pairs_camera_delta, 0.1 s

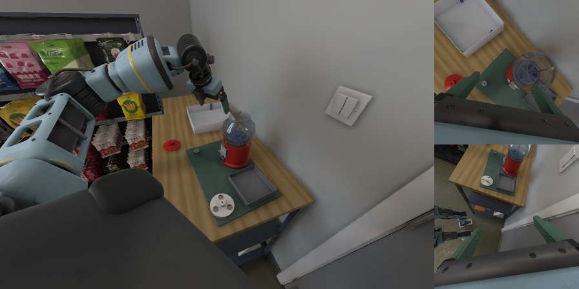R 288 142 72, -15 20 97, 66 -71 25, 110. L -14 -150 563, 26 44 86, 82 38 -44, 110. Base. Head 39 40. Camera 1370, 0 -77 -64

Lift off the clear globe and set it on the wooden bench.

R: position x=+0 y=+0 z=+0 | L: position x=+49 y=+0 z=-23 rotation rx=+0.0 ry=+4.9 rz=+4.0 | base forward=+0 left=+0 turn_left=+0.0 | head pan=-0.1 tilt=+0.0
